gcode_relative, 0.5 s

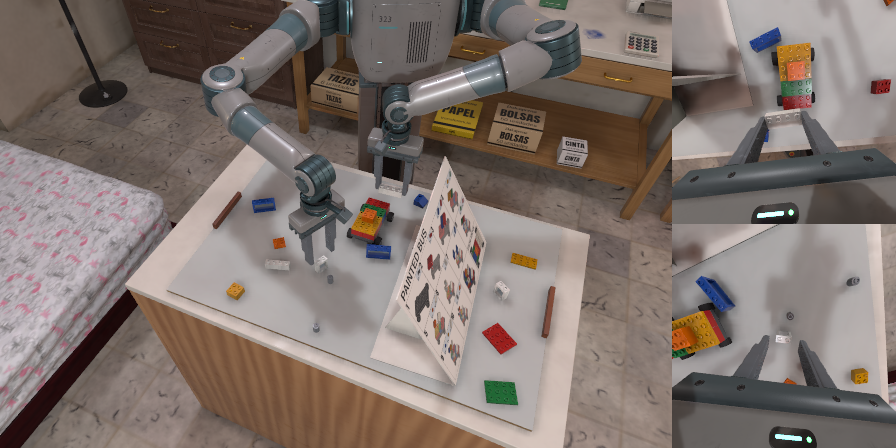R 700 -238 940, 0 0 -100, 64 -76 0, 54. L 512 -49 983, 0 1 -100, -36 -93 -1, 62. Base. Camera 1431 -173 1876, -66 -2 -75, -1 100 -2

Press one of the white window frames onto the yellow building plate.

T2 G91 G1 X2.1 Y-16.9 Z-21.0 A0.1 B0.1 C-0.9 S52.4
